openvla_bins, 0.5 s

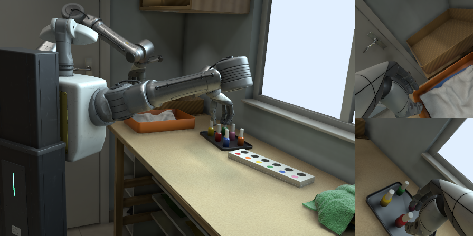R 183 17 1663, -6 97 25, 79 -11 60, 35, tips 14 25 134, 24 77 135, 6 76 136, -12 77 131. L -186 -125 1837, 0 99 16, 46 14 -88, 28, tips 15 -28 134, 25 -72 135, 6 -73 136, -11 -73 131. Base. Camera 517, 5 -97 -25

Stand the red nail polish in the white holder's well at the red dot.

127 144 132 128 128 128 86 128 128 128 128 128 128 128 128 128 128 128 128 128 128 128 128 128 128 69 128 128 128 128 128 128 128 128 128 128 128 128 128 128 128
